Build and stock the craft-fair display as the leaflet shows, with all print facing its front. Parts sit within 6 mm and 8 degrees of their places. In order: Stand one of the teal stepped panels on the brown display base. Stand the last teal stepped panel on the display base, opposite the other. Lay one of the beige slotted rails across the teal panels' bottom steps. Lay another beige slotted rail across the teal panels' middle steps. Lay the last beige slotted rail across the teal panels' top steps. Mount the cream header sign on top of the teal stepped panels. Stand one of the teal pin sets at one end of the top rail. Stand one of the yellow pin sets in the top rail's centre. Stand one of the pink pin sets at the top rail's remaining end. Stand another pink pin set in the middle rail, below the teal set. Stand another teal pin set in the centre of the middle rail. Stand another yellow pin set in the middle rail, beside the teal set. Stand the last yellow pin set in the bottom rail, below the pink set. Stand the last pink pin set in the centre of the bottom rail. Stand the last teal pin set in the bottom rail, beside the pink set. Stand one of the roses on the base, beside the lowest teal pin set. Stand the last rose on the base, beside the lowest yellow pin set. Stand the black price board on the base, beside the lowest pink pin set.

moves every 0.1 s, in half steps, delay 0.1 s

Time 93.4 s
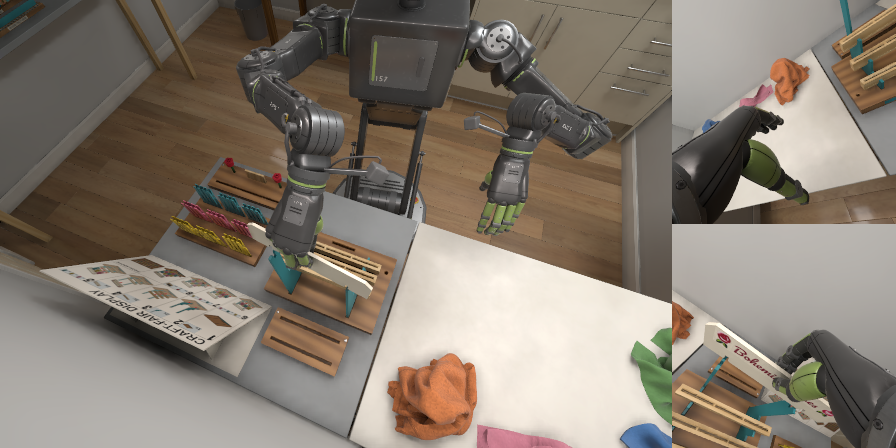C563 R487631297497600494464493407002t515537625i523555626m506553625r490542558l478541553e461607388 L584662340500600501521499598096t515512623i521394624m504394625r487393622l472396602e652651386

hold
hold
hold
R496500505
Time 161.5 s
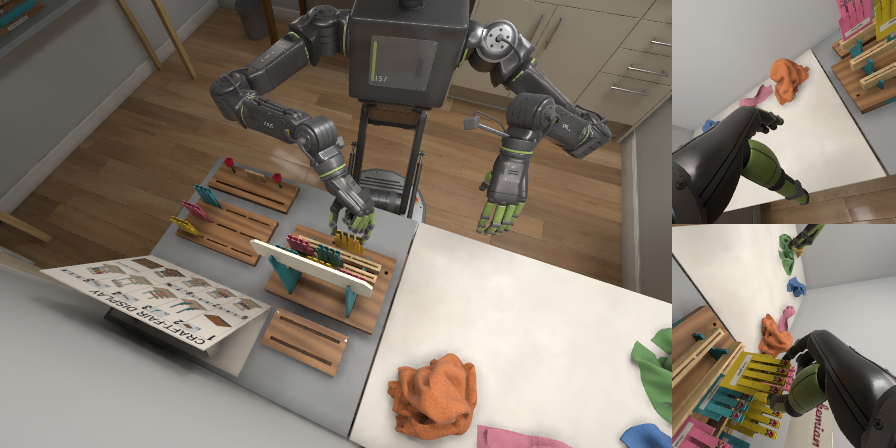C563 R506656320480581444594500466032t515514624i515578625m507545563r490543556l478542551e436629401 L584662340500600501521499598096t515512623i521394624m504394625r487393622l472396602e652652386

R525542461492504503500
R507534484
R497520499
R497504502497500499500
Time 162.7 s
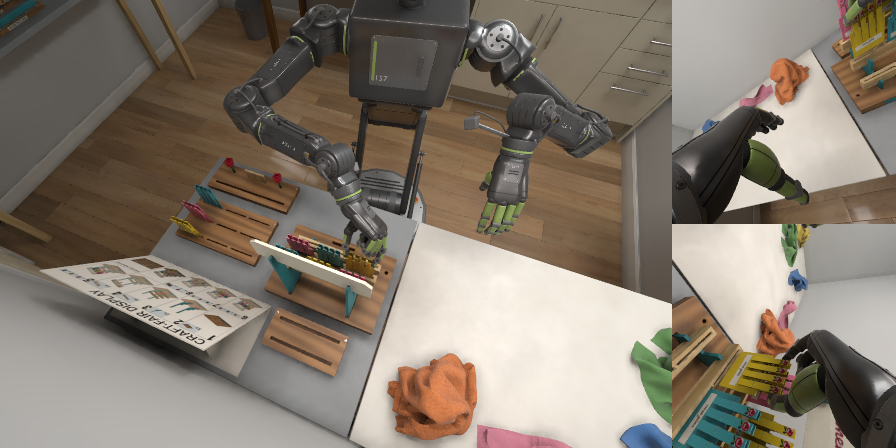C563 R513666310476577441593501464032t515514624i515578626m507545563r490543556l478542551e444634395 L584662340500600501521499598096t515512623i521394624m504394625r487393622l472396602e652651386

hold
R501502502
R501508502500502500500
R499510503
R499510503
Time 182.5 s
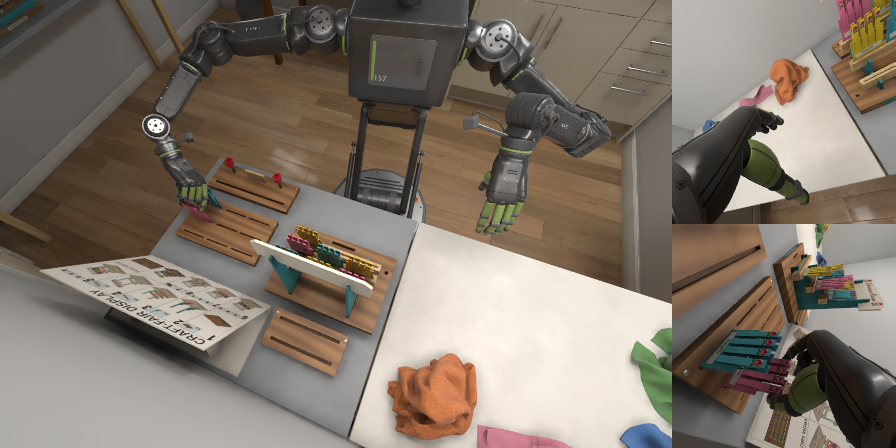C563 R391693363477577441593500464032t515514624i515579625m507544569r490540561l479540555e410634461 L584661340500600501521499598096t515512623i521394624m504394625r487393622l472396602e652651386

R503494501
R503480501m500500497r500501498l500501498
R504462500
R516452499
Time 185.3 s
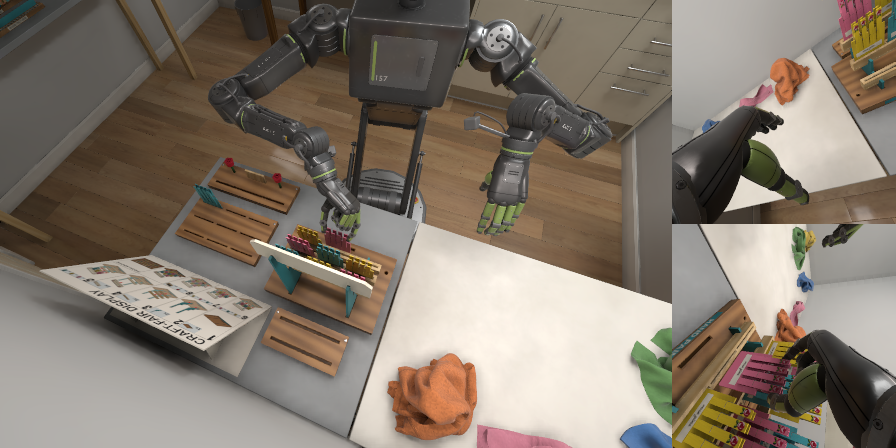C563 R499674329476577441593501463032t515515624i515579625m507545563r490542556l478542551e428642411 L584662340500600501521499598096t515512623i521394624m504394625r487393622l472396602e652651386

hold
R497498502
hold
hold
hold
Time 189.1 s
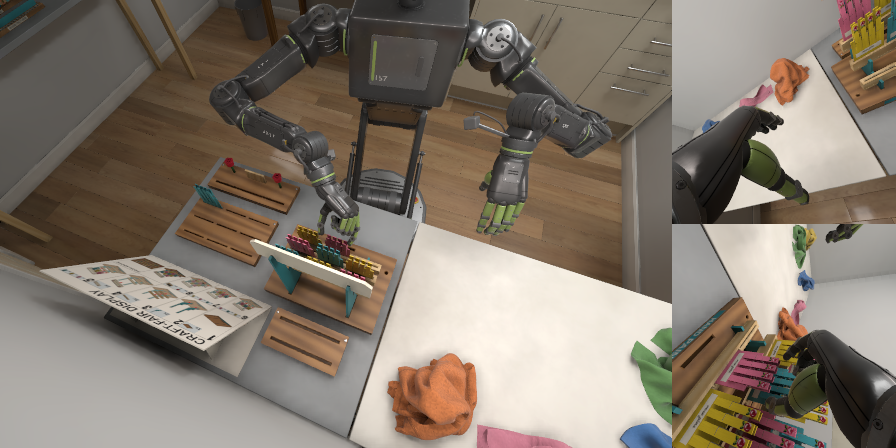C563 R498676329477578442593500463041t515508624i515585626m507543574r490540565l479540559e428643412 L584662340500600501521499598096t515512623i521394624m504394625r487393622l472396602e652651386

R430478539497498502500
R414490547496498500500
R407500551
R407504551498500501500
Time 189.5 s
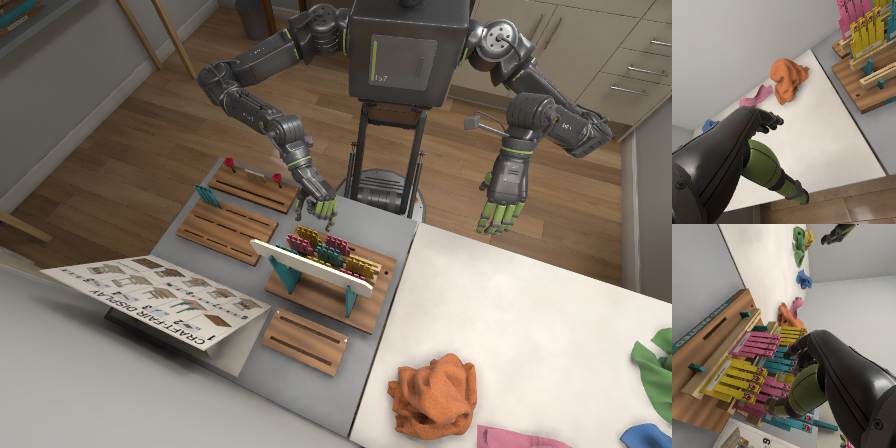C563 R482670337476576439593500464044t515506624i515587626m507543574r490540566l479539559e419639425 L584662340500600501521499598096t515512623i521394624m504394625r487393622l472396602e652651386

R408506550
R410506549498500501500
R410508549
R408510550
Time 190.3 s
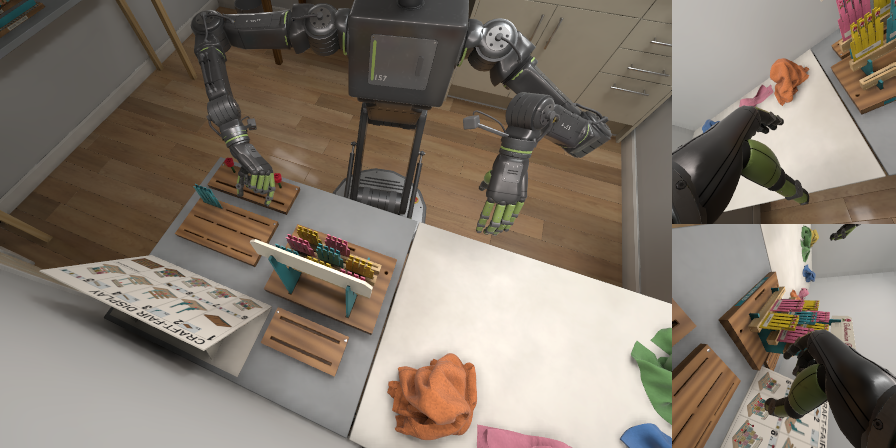C563 R441675358476574437593499463044t515506624i515587626m507543574r490540566l479539559e410629465 L584661340500600501521499598096t515512623i521394624m504394625r487393622l472396602e652651386

R408516545
R408518545499500503500
R410518544e506492532
R411520543e503500524
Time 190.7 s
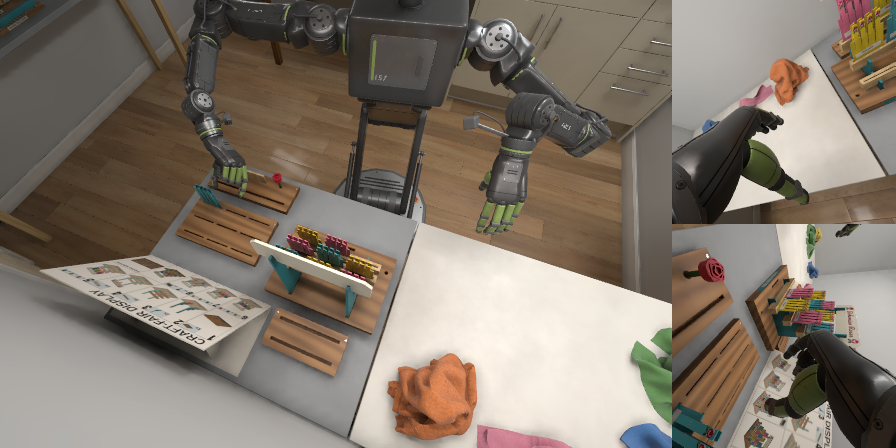C563 R420679368475574437593500463044t515506624i515587626m507543574r490540566l479539559e412624476 L584661340500600501521499598096t515512623i521394624m504394625r487393622l472396602e652651386

R412524540498498501500
R415526534
R433524525498500501500
R456516516
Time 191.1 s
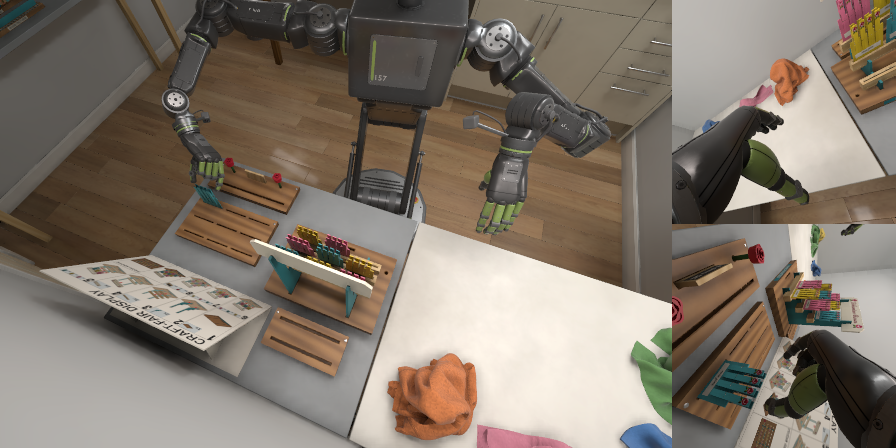C563 R401685376476573436593499464044t515506624i515587626m507543574r490540566l479539559e413624479 L584661340500600500521500598096t515512623i521394624m504394625r487393622l472396602e652652386

R477508509
hold
hold
hold
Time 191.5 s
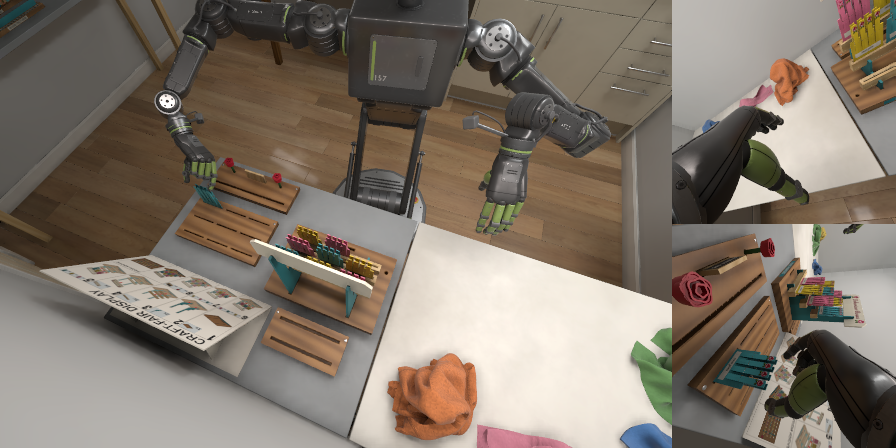C563 R396687377476573436593499464044t515506624i515587626m507543574r490540566l479539559e412625479 L584661340500600501521499598096t515512623i521394624m504394625r487393622l472396602e652652386

hold
hold
R504498500
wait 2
R504496502
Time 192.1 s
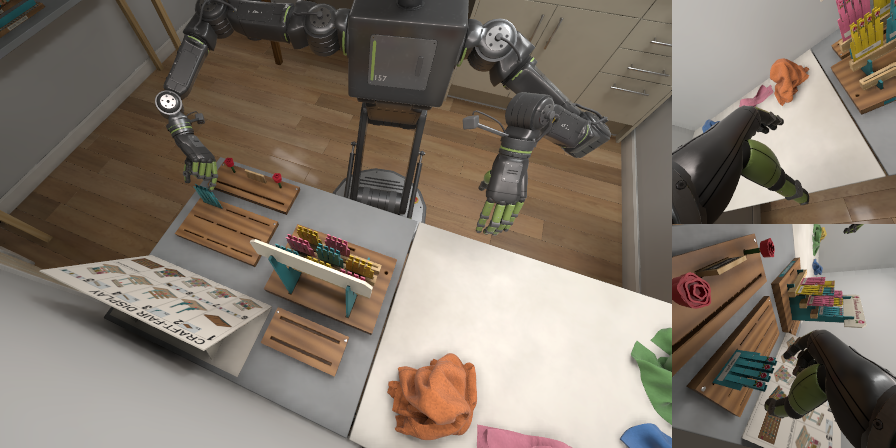C563 R396687377476573436593499464044t515506624i515587626m507543574r490540566l479539559e412625478 L584661340500600501521499598096t515512623i521394624m504394625r487393622l472396602e652652386

hold
hold
R501512502
R500524500
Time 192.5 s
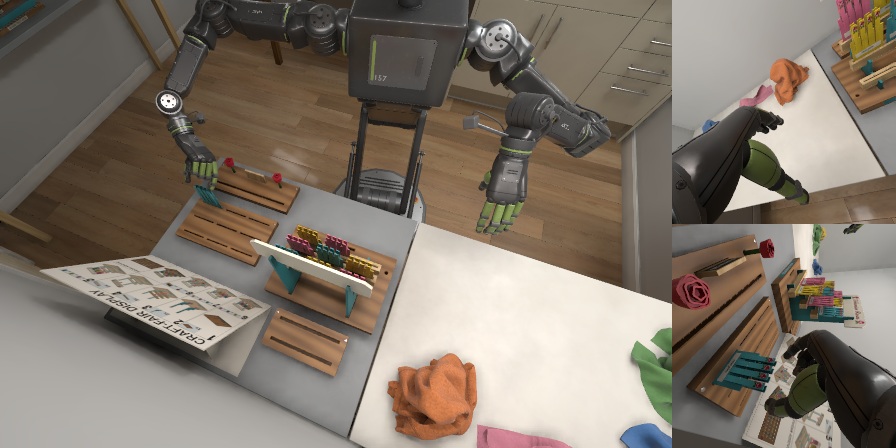C563 R397687377475573436593499464044t515506624i515587626m507543574r490540566l479539559e412624479 L584661340500600501521499598096t515512623i521394624m504394625r487393622l472396602e652652386

R502528499
R503524501
hold
R501500502
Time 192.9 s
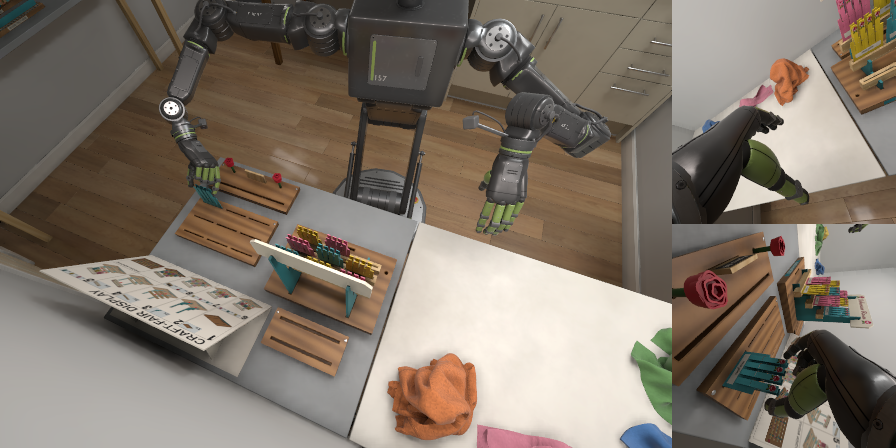C563 R397693377476573436593499464044t515506624i515587626m507543574r490540566l479539559e412626477 L584661340500600501521499598096t515512623i521394624m504394625r487393622l472396602e652652386

hold
Rt500505500i500496500
hold
Rt500505500
Rt500504500i500496500
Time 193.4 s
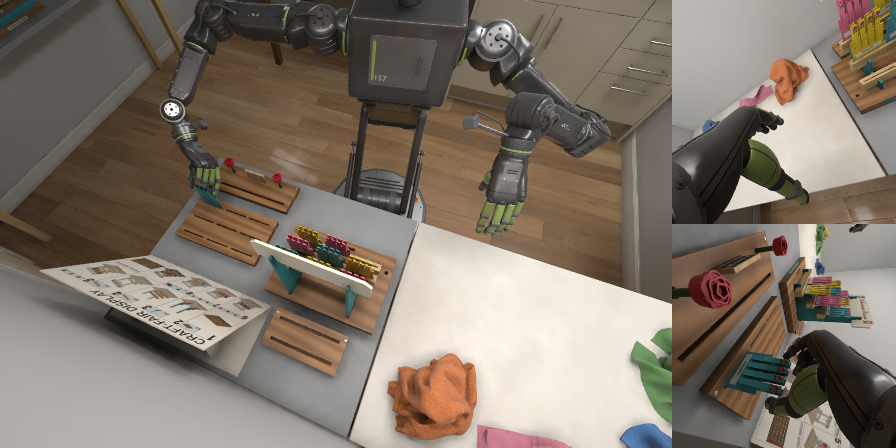C563 R396694377476573436593499464039t515509624i515585626m507543574r490540566l479539559e412626476 L584661340500600501521499598096t515512623i521394624m504394625r487393622l472396602e652652386

Rt500504500i500496500
Ri500496500
Rt500503500i500495500
Rt500502500i500497500
Rt501507499i501493499m500500498r500500498l500500498
Rt501512499i501488499m500500497r500500497l501500497
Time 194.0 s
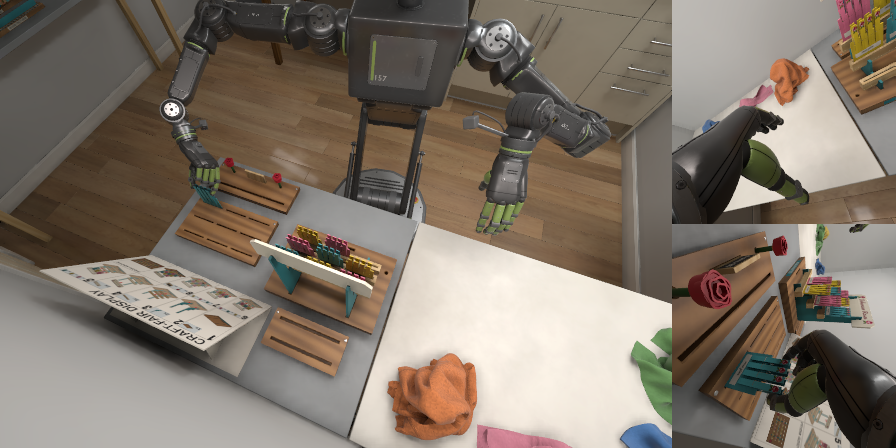C563 R396694377476573436593499464033t514513624i515580626m507543574r490540566l479539559e412626476 L584661340500600501521499598096t515512623i521394624m504394625r487393622l472396602e652652386

Rt501513498i501488498m500500497
Rt501514498i501486498m500500497r500500497l501501497
Rm500500497r500500497
Rm500500497l500501498
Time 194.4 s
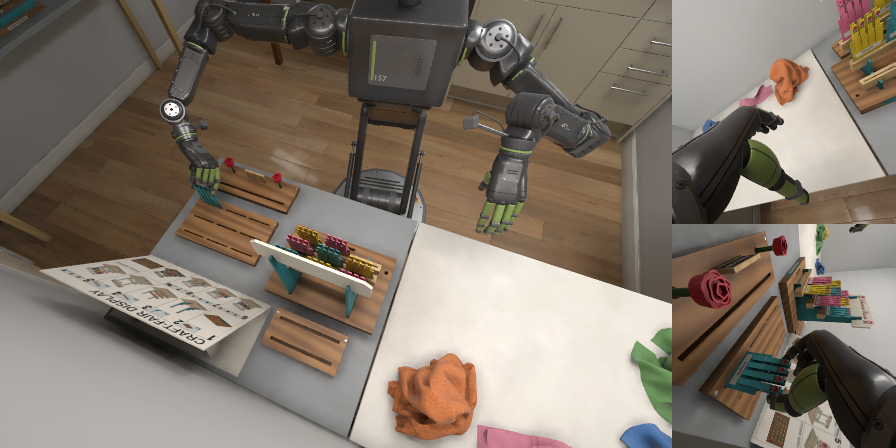C563 R396694377475573436593499464031t515514624i515579625m507543571r490540563l479539556e412626476 L584661340500600501521499598096t515512623i521394624m504394625r487393622l472396602e652652386

Rm500500497r500500497l500500498
R503488501
R504470502m500500497r500501497l500501498
R510456501501500502500
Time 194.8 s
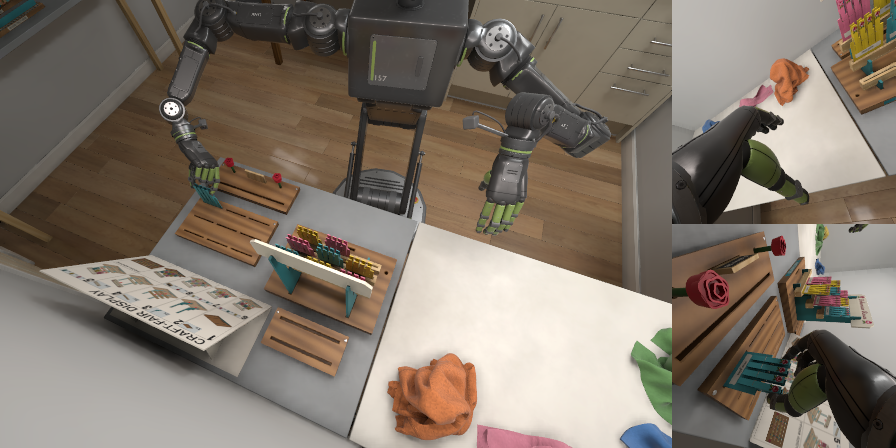C563 R396692377475573436593499464031t515515624i515579625m507543567r491540559l479540553e412626477 L584661340500600501521499598096t515512623i521394624m504394625r487393622l472396602e652652386

R518454498504500500500m500500497l500501498
R534456491508500497500m500501498r499501499
R552458482508500495500
R567464475508498495500
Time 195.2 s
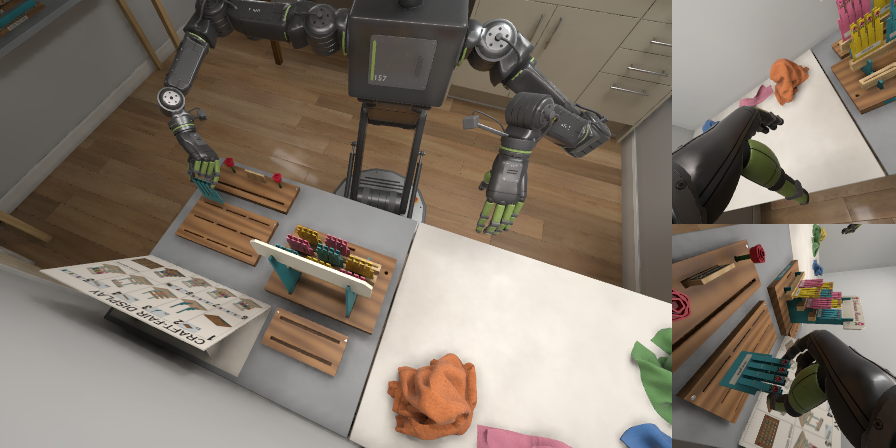C563 R400684376476575438593500464031t515515624i515579625m507544564r490541557l479541552e413624479 L584661340500600500521499598096t515512623i521394624m504394625r487393622l472396602e652652386

R572472472507498496500m500501499r500501499l500501499
R576480471504500495500
R576484471501500494500
R577486473
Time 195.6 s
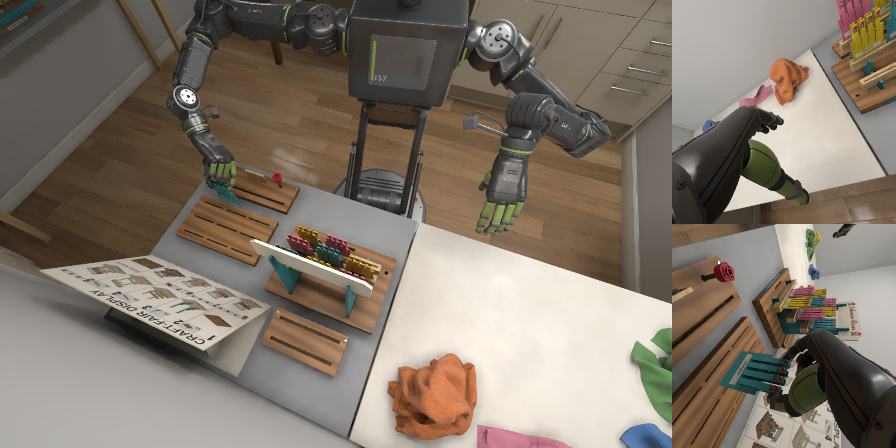C563 R418678370479579442593498464032t515515624i515579625m507545563r490542556l478542551e412624477 L584661340500600501521499598096t515512623i521394624m504394625r487393622l472396602e652652386

R576486474498500497500
R577488473
R576490474499500498500
R576490474500500496500
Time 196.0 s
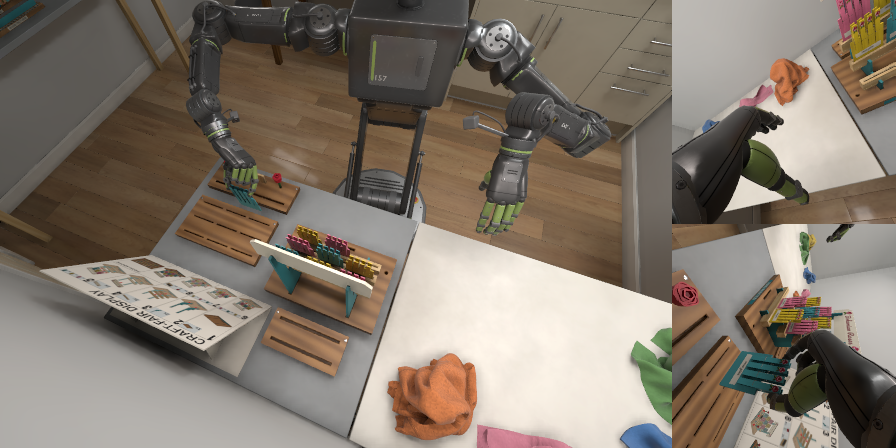C563 R434676363481579442593497464032t515515624i515579625m507545563r490542556l478542551e411626472 L584661340500600501521499598096t515512623i521394624m504394625r487393622l472396602e652652386

R577490473
R577490473
R576492474499500498500
R576492474
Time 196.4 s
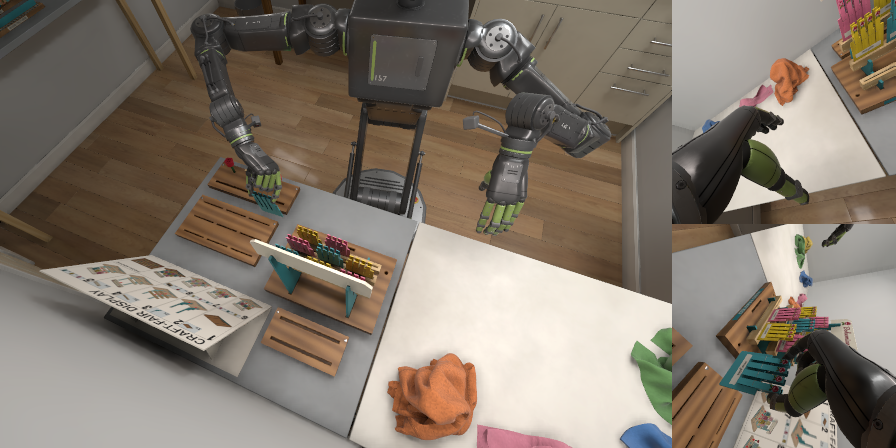C563 R451674357482579442593495464032t515515624i515579625m507545563r490542556l478542551e410630463 L584662340500600501521499598096t515512623i521394624m504394625r487393622l472396602e652652386

R579490475499500498500e502510442
R577490473
R575490472499502498500
R575492472
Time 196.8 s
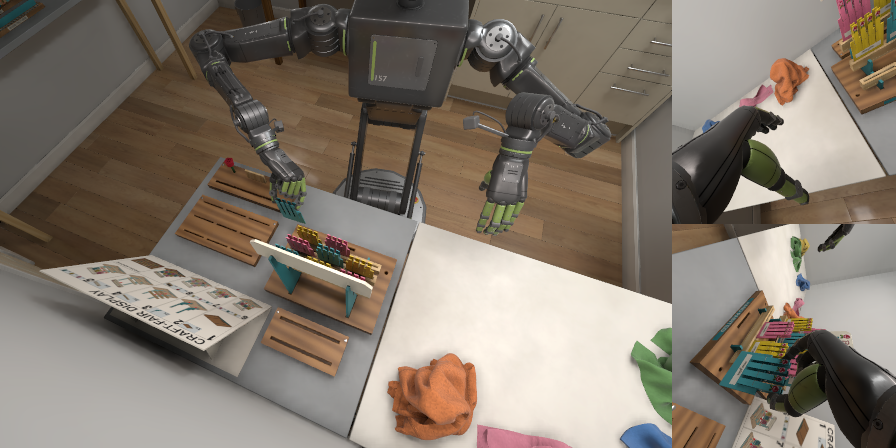C563 R468673351483579442593494464032t515515624i515579625m507545563r490542556l478542551e411633450 L584662340500600501521499598096t515512623i521394624m504394625r487393622l472396602e652652386

R575492472
R575492472
R575492470t500514498r500501499
R574490468
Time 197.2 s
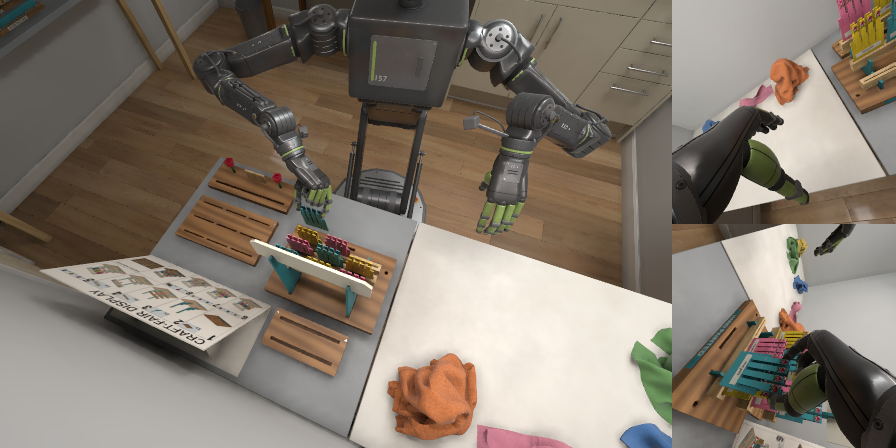C563 R484671344482579442593494463032t515515624i515579625m507545563r490542556l478542551e415637434 L584662340500600501521499598096t515512623i521394624m504394625r487393622l472396602e652652386

R572490467500502500500
R571492466
R571492463501500502500e551500423
R568492462
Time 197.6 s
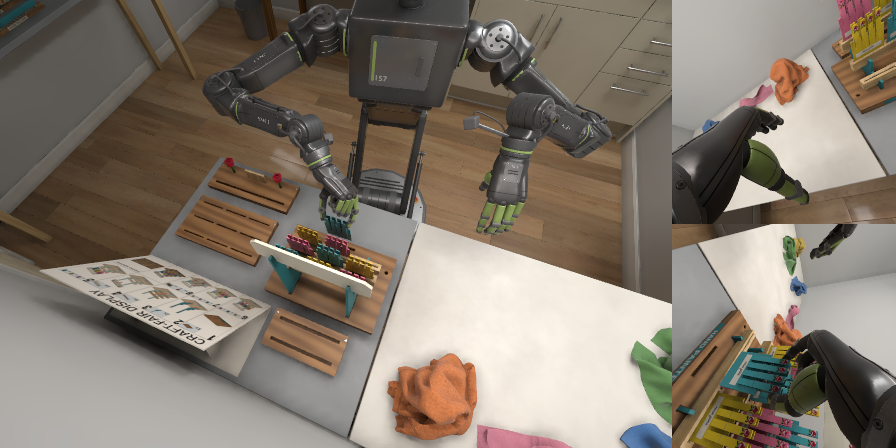C563 R500670336482580442593494463032t514515624i515579625m507545563r490543555l478542550e424641417 L584662340500600501521499598096t515512623i521394624m504394625r487393622l472396602e652652386

R566494459499500503500
R560502456499500506500
R550510452496498509500
R532520461496498509500
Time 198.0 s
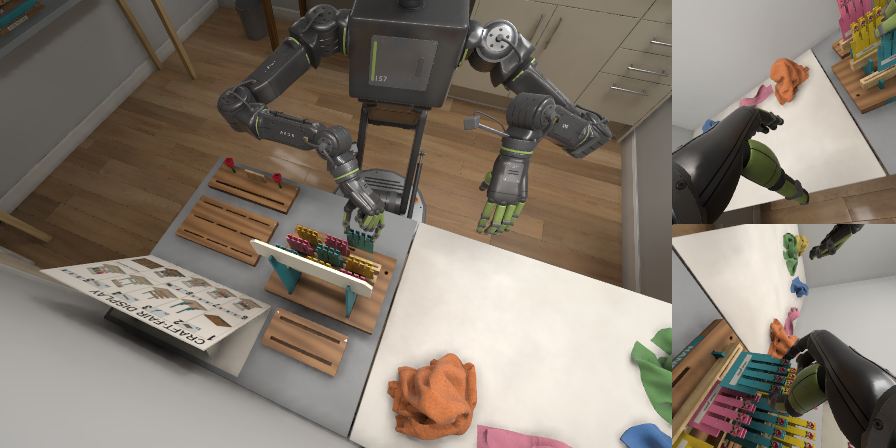C563 R513670327479579443593497463032t514515624i515579625m507545563r490543555l478542550e436640402 L584662340500600501521499598096t515512623i521394624m504394625r487393622l472396602e652652386

R513526480496500505500
R501524494497500502500
hold
hold
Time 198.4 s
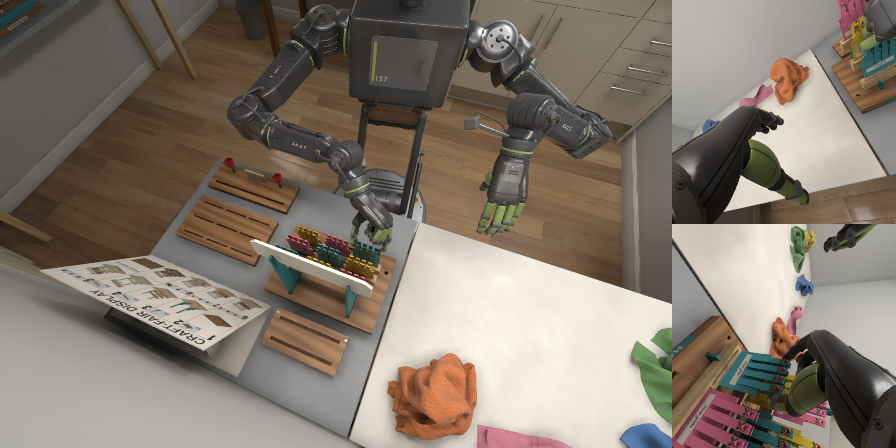C563 R518675321476577441593501463032t514515624i515579625m507545563r490543555l478542550e443643397 L584662340500600501521499598096t515512623i521394624m504394625r487393622l472396602e652652386

R499498503
hold
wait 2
R496498505
hold
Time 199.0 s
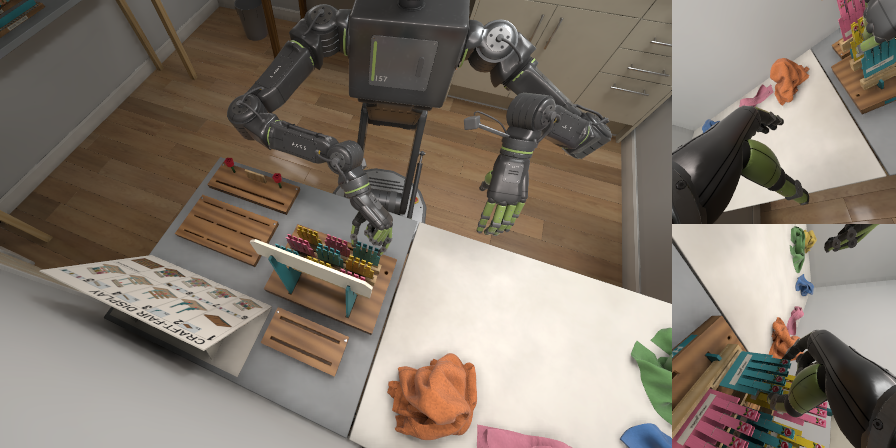C563 R518675321476577441593501463032t514515624i515579625m507545563r490543555l478542550e443643397 L584662340500600501521499598096t515512623i521394624m504394625r487393622l472396602e652652386

hold
hold
R498504501
R498510501501500497500
R497512502
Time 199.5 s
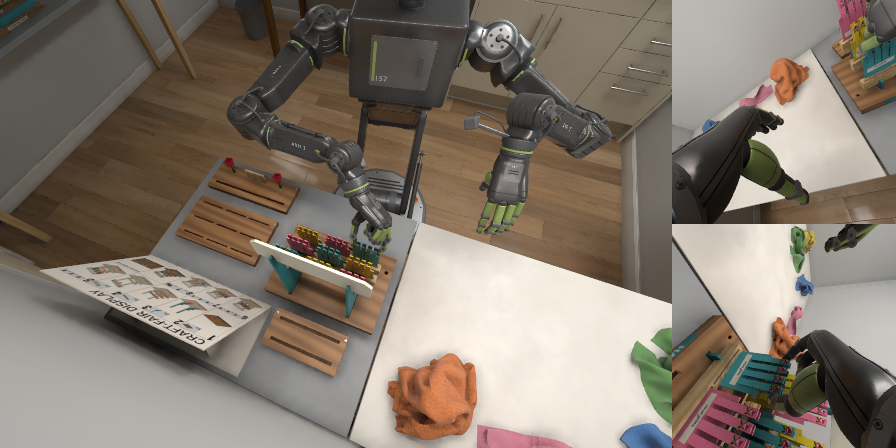C563 R517676321476577441593501463032t514515624i515579625m507545563r490543555l478542550e442643398 L584662340500600501521499598096t515512623i521394624m504394625r487393622l472396602e652652386

R497510502
R498514501
R499514503
R499508503
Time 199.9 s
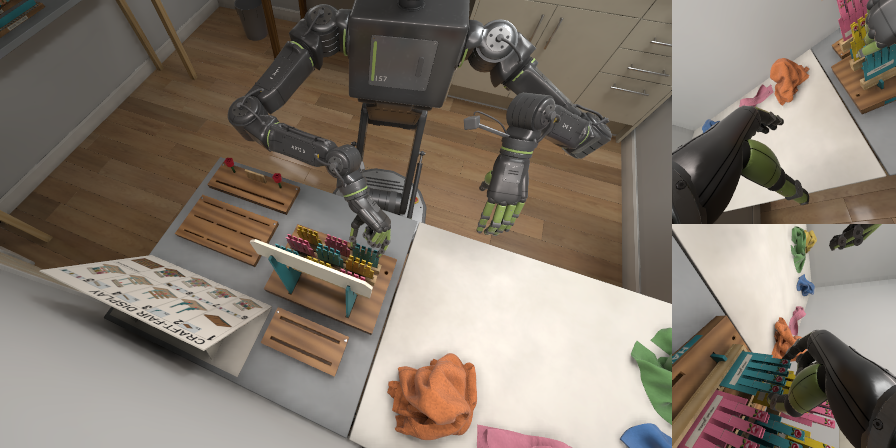C563 R517679321477577441593500463032t514515624i515579625m507545563r490543555l478542550e442645398 L584662340500600501521499598096t515512623i521394624m504394625r487393622l472396602e652652386

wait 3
Rt500507499i500493499
Rt500501500i500499500
Rt500498500i500502500
Rt500496500i500504500
Rt500495500i500504500
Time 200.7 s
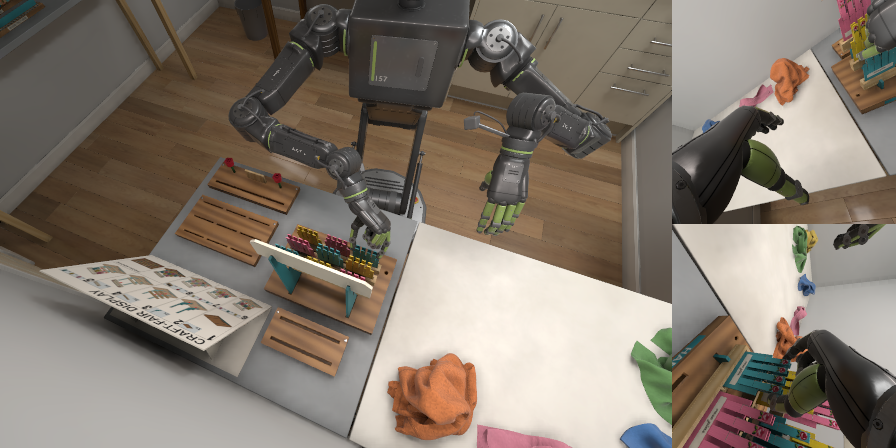C563 R517681321477577441593500463034t514513624i515580625m507545563r490543555l478542550e442646399 L584662340500600501521499598096t515512623i521394624m504394625r487393622l472396602e652652386

hold
Rm500499505r500498504l500498504
Rm500499506r500499503l500499503
Rm500500506r500498507l501498506
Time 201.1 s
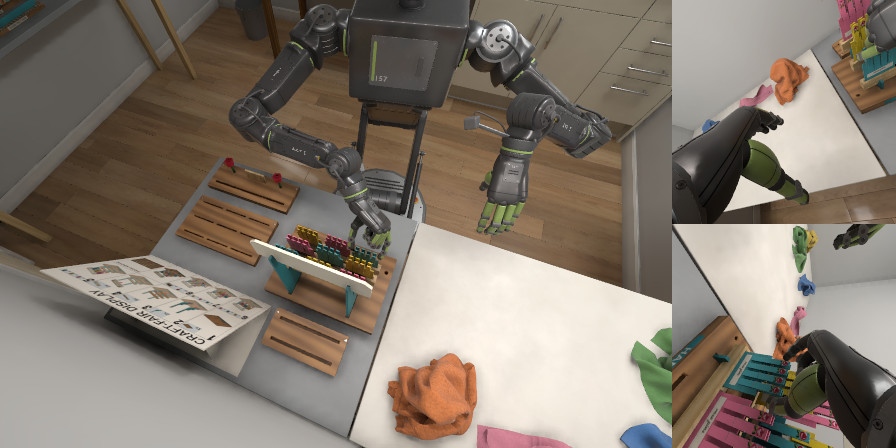C563 R517681321477577441593500463040t514509624i515584625m507545563r490543556l478542550e442646399 L584662340500600501521499598096t515512623i521394624m504394625r487393622l472396602e652652386

Rm500500506r500499504l500499502
Rm500500505l501498503
Rm500499504r500500502l501499503
Rr500500502
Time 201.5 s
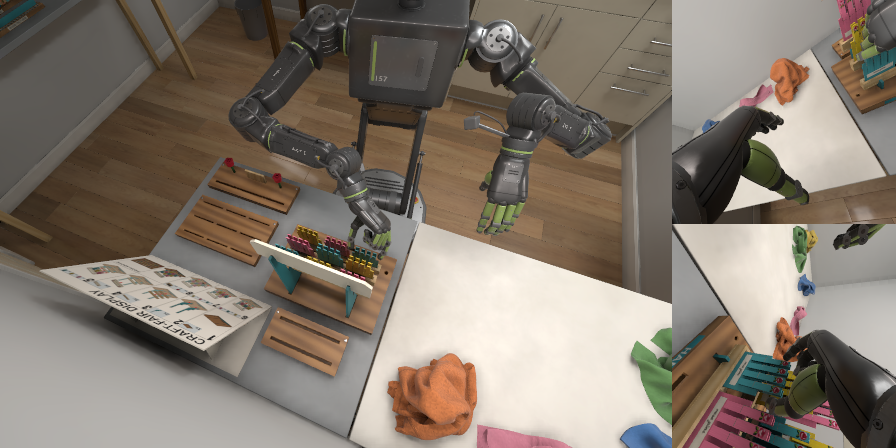C563 R517681321477577441593500463041t514508624i515584625m507544572r490540562l478539556e442646399 L584662340500600501521499598096t515512623i521394624m504394625r487393622l472396602e652652386

R498486504r500500502
R498462504r500500502l500500501
R491448508502502499500t500506500i500495500r500500502l500500501
R475448520507506496500
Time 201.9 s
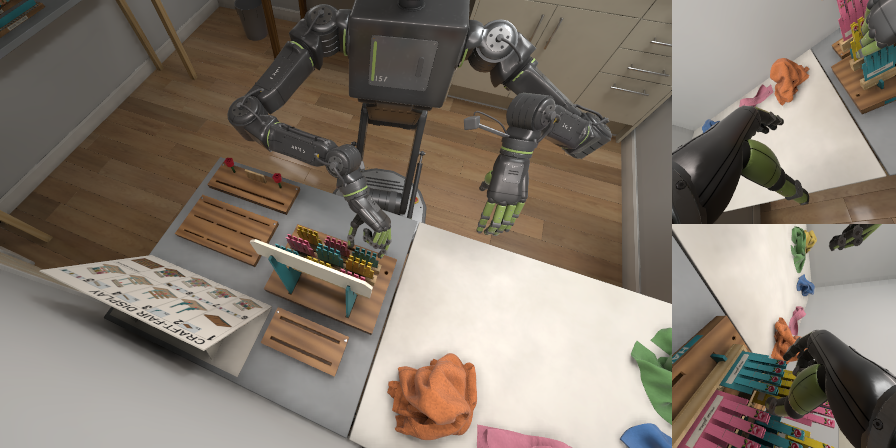C563 R517677321477577441593500463040t514508624i515584625m507543574r490540565l479539559e442644398 L584662340500600501521499598096t515512623i521394624m504394625r487393622l472396602e652652386

R455460537511510491500i500495500e462472526
R437476558513512487500t500504500i500495500
R427492571518514487500
R425504577518514487500t500503500
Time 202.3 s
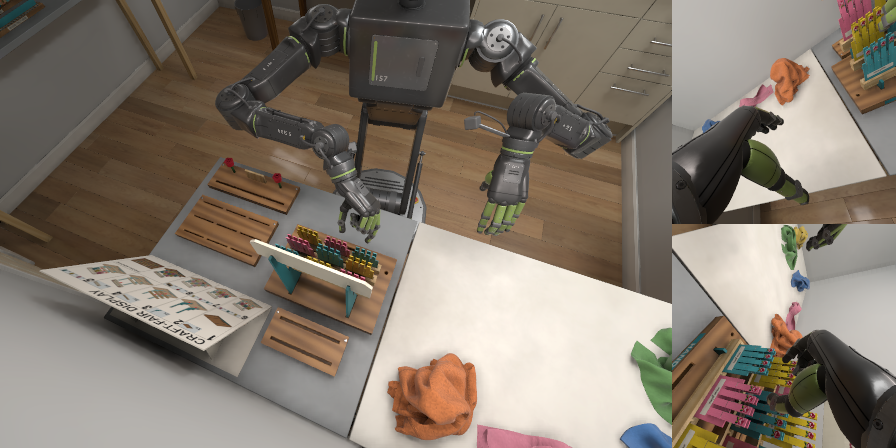C563 R510669327477581447591498458032t514514624i515579625m507543574r490540566l479539559e434639404 L584662340500600501521499598096t515512623i521394624m504394625r487393622l472396602e652651386

R428512578516514488500t501501500i501498500
R428516578515514491500t501506500i501493499m500500499r500500499l500501499
R428518578517514489500t501501500i501497500m500500501r499500500l500501500
R429520575517514489500t500507499i500494499m500500499r500500499l500501499
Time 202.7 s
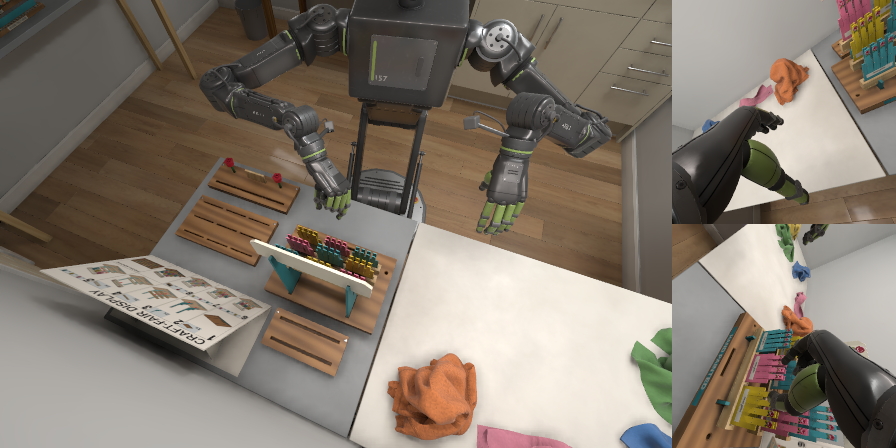C563 R492671346481590461585495447027t515517624i515574625m507543574r490540566l479539559e421639422 L584662340500600501521499598096t515512623i521394624m504394625r487393622l472396602e652651386

R430524574515514491500t500499500i500504500m500500501r500500501l500500501
R431528575514512489500
R431530575516512488500
R430532574517514489500
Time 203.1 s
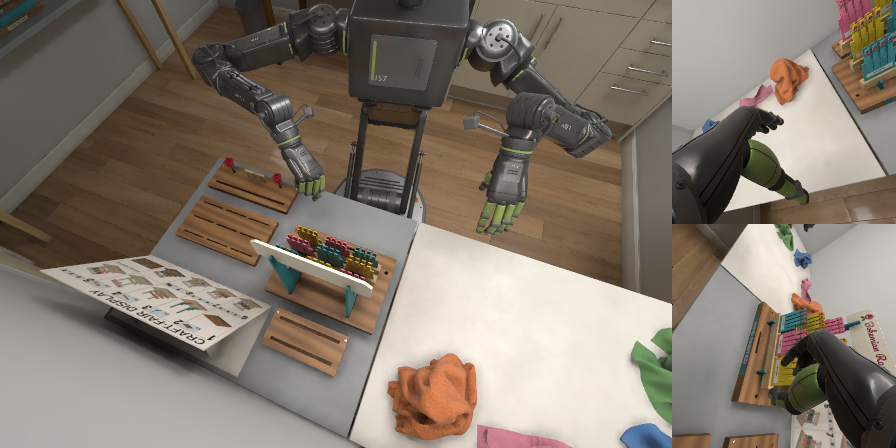C563 R479676361484595472579495439022t515520624i516572625m507543574r490540566l479539559e412636444 L584662340500600501521499598096t515512623i521394624m504394625r487393622l472396602e652651386

R432534573517514489500
R434538572516514488500
R435540566516514488500
R437542562519514488500
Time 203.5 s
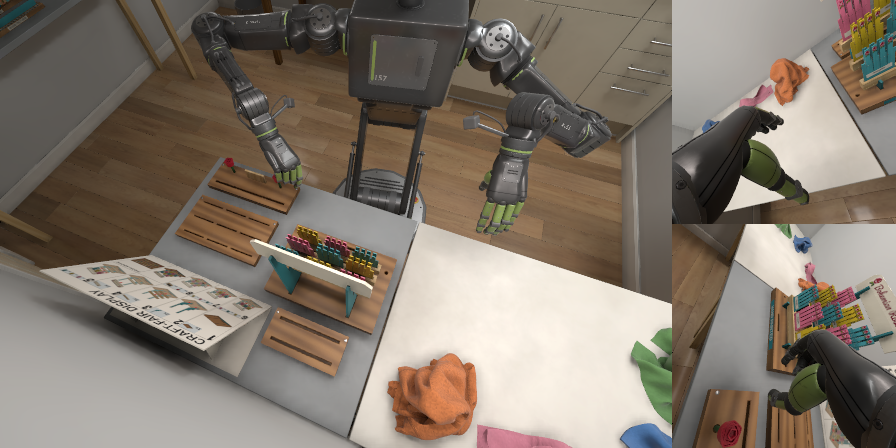C563 R462685380492599487571496429026t515518624i516575625m507543574r490541566l478539560e410629467 L584661340500600501521499598096t515512623i521394624m504394625r487393622l472396602e652651386

R447538552515514491500
R464530537512510493500
R480516522507506496500
R494506509
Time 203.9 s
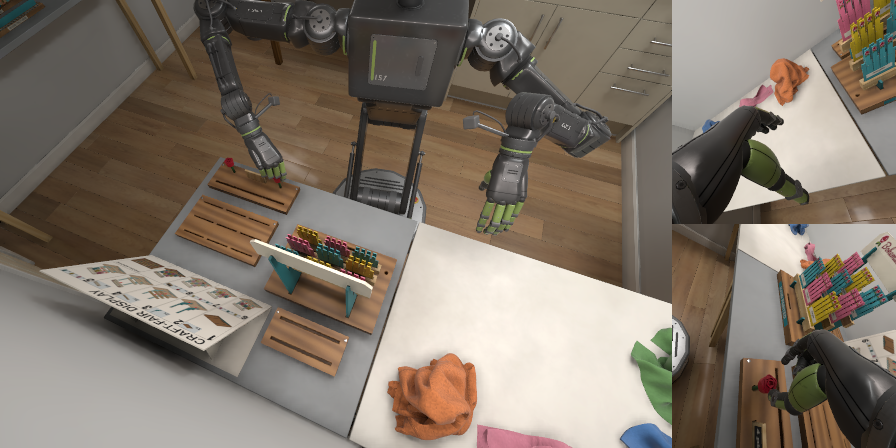C563 R450694391500600498563499423026t515518624i516575625m507543574r490541566l478539560e412623478 L584661340500600501521499598096t515512623i521394624m504394625r487393622l472396602e652651386

hold
hold
hold
hold
hold
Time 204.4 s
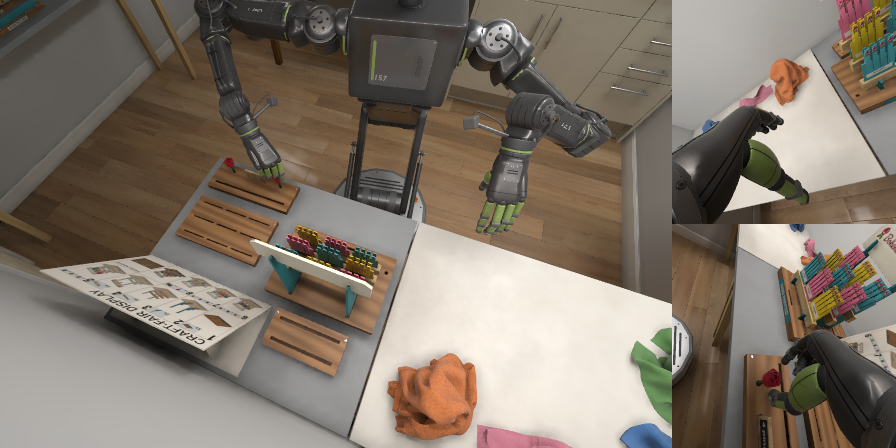C563 R450695392500600500562500422026t515518624i516575625m507543574r490541566l478539560e412622478 L584661340500600501521499598096t515512623i521394624m504394625r487393622l472396602e652651386

R503496501
hold
R503498501
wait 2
R500512504
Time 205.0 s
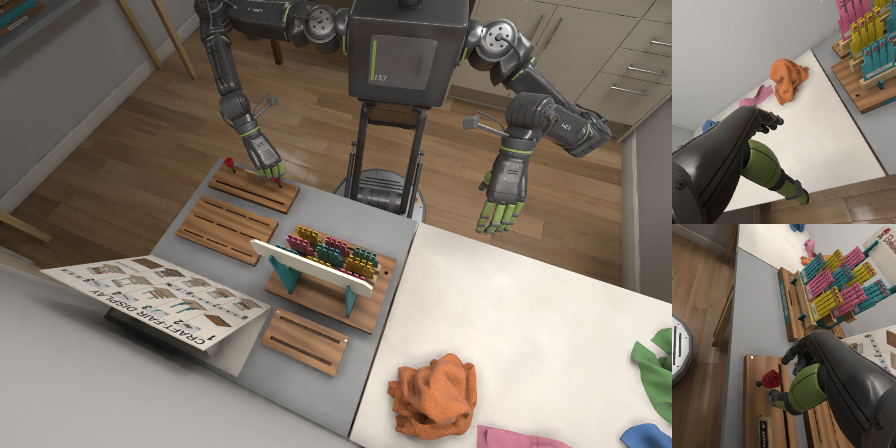C563 R450695392500600500562500422026t515518624i516575625m507543574r490541566l478539560e412623478 L584661340500600501521499598096t515512623i521394624m504394625r487393622l472396602e652651386

R500526504
R500530504
R500526504
R501514502
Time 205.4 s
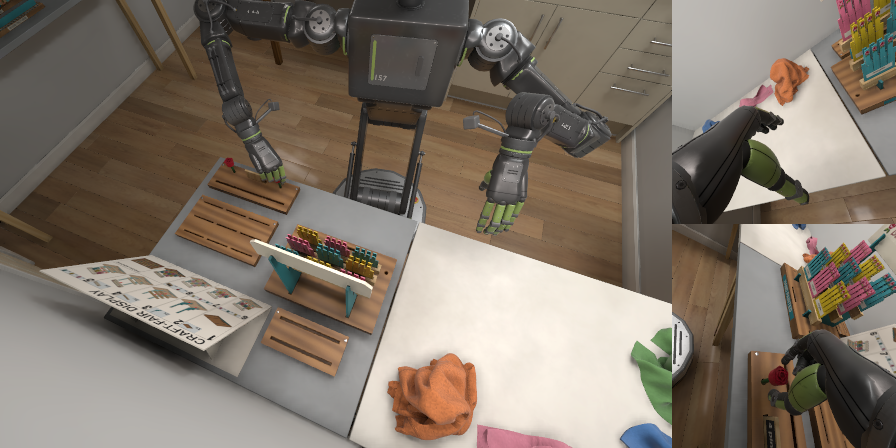C563 R450700393500600500562500422026t515518624i516575625m507543574r490541566l478539560e412623477 L584661340500600501521499598096t515512623i521394624m504394625r487393622l472396602e652651386

hold
hold
Rt500505500i500496500
hold
hold
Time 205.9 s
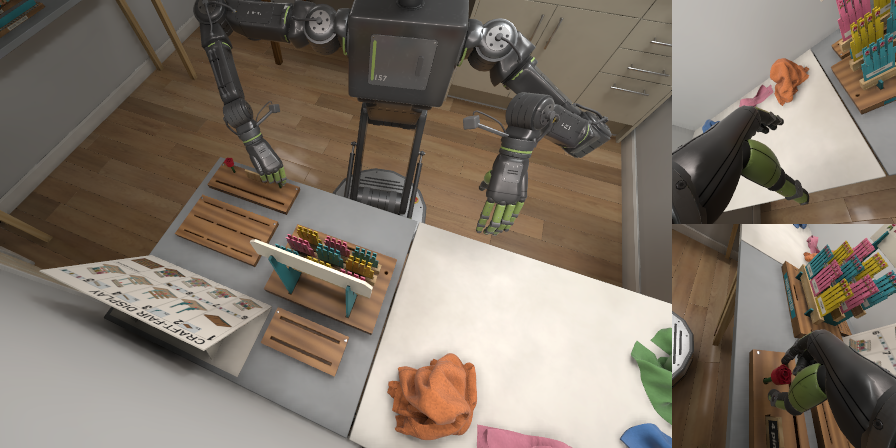C563 R450701393500600500562500422025t515519624i516575625m507543574r490541566l478539560e412624476 L584661340500600501521499598096t515512623i521394624m504394625r487393622l472396602e652651386

Rt500504500i500497500
Rt500503500
Rt500503500i500497500
Rt499503500i499497500
Rt499503500
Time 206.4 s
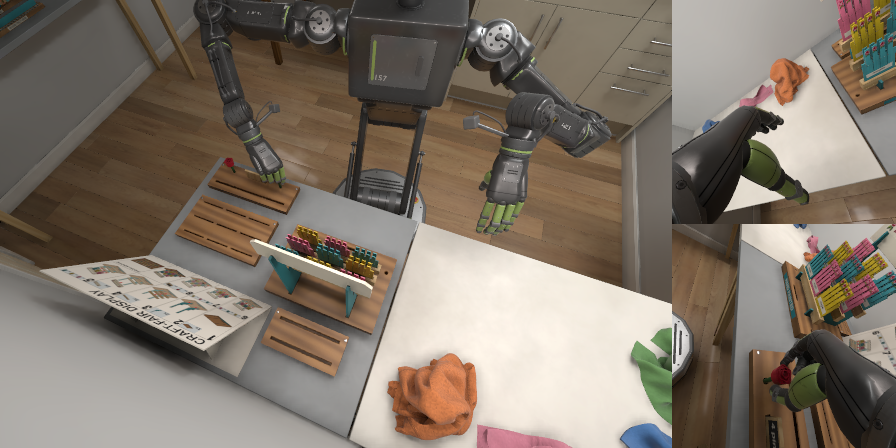C563 R450701393500600500562500422017t515525624i516570625m507543574r490541566l478539560e412624476 L584661340500600501521499598096t515512623i521394624m504394625r487393622l472396602e652651386

Rt500503500i500497500
Rt500504500i500497500
Ri500496500
Ri500498499r500500499
Rt501506498i501493498m500500497r500500497l500500498
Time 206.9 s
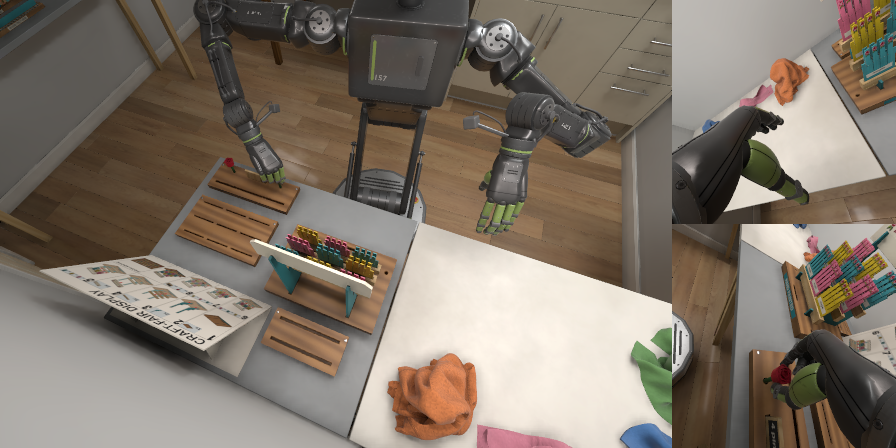C563 R450701393500600500562500422012t515528624i515568625m507543574r490541566l478539560e412624476 L584661340500600501521499598096t515512623i521394624m504394625r487393622l472396602e652651386

Rt501510497i502490497l501500497
Rm500500497r500500497
Rt501510497i501490498m500500497r500500497l501501497
Rm500500497r500500497
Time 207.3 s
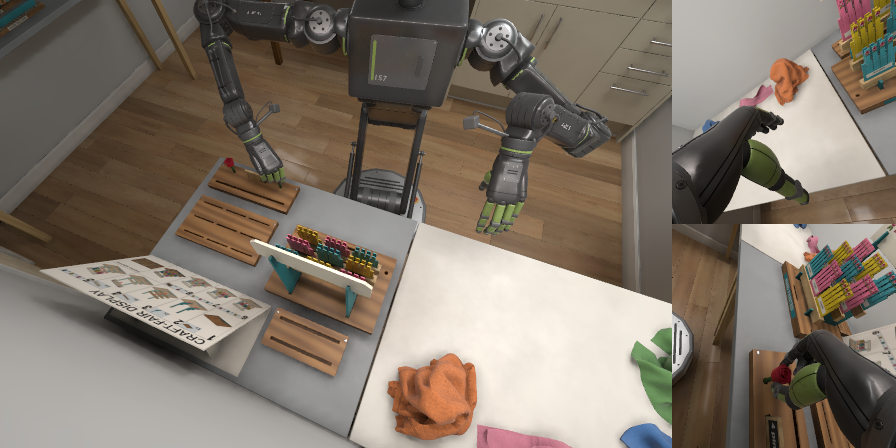C563 R450701393500600500562500422010t515530624i516566625m507543571r490540563l479539557e412624476 L584661340500600501521499598096t515512623i521394624m504394625r487393622l472396602e652651386

Rm500500497r500500497l500500498
Rm500500497r500500497l500500498
R501494502
R501480502m500500497r500501497l500501498
